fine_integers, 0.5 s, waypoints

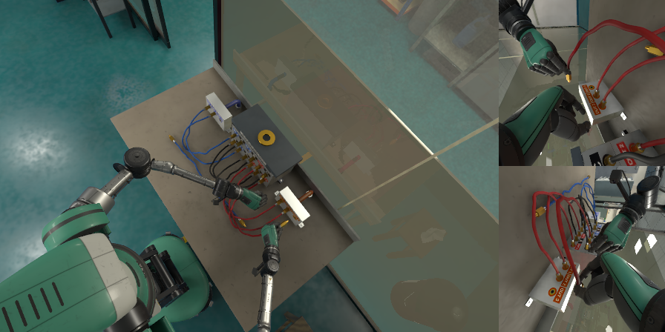R 613 -151 168, 81 -1 -59, 2 100 0, 0, tips 15 36 124, 16 57 124, 7 45 63, -10 43 56, -22 42 51. L 637 -1 163, 81 1 -59, -1 100 0, 7, tips 15 -31 124, 15 -62 126, 6 -44 74, -10 -40 66, -21 -39 59. Base. Camera 316 -166 1354, 28 24 -93, 81 -58 9
61349,-15078,16795,154,21966,-121,3,1542,3577,12370,1631,5685,12438,667,4475,6251,-1025,4320,5618,-2200,4196,5129,63729,-93,16264,-121,22014,124,676,1495,-3135,12407,1523,-6233,12564,583,-4390,7393,-995,-4023,6590,-2099,-3938,5916,0,0,0

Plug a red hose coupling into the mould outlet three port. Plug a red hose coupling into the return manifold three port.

65379,-15840,8230,136,21991,-150,0,1581,4402,12163,1741,4906,12248,660,4473,6323,-1072,4278,5650,-2162,4195,5126,64191,-870,13651,-38,21945,101,640,1502,-3149,12406,1497,-6164,12552,568,-4404,7400,-1002,-4032,6537,-2143,-3947,5857,-10,5,1
